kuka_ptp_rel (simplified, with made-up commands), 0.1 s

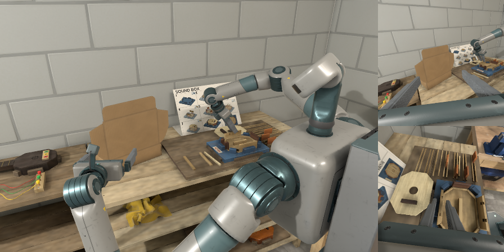R joints 107 25 -119 82 -85 102 155, 658 -304 101, -14 -54 -83, -97 25 0, 28. L joints 13 45 44 124 -82 81 -14, 511 435 288, 77 -61 -17, -62 -79 3, 128. Torso joints 614. Base. Camera -262 704 737, 72 -55 -41, -61 -79 -2

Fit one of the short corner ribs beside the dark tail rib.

R: PTP_REL {A1 0.85, A2 1.69, A3 -0.46, A4 1.22, A5 -0.55, A6 0.50, A7 -0.77}
